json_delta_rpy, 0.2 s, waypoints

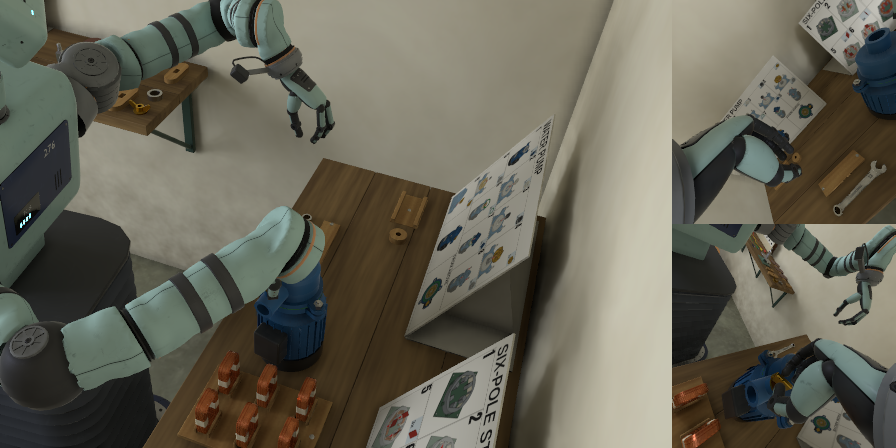R 513 -74 211, 0 0 -100, -32 95 0, 5, tips 14 27 90, 15 52 91, 5 36 62. L 481 236 267, 0 1 -100, -99 14 0, 16, tips 13 -25 105, 18 -53 105, 3 -54 105. Base. Camera 702 -716 938, -12 74 -67, 97 23 8

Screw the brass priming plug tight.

{"right": {"position": {"x": 0.1, "y": 0.2, "z": -0.5}, "rotation": {"roll": -0.1, "pitch": 0.1, "yaw": -9.5}, "grip": 0.05, "thumb": {"thumb_x": 0.0, "thumb_y": 0.3, "thumb_z": -0.3}, "index": {"index_x": 0.0, "index_y": -0.4, "index_z": -0.2}, "middle": {"middle_x": 0.4, "middle_y": 0.2, "middle_z": 0.2}}, "left": {"position": {"x": 0.1, "y": 0.3, "z": -0.1}, "thumb": {"thumb_x": -0.1, "thumb_y": -0.1, "thumb_z": 0.0}, "index": {"index_x": 0.5, "index_y": 0.0, "index_z": 0.0}, "middle": {"middle_x": 0.0, "middle_y": -0.1, "middle_z": 0.0}}}
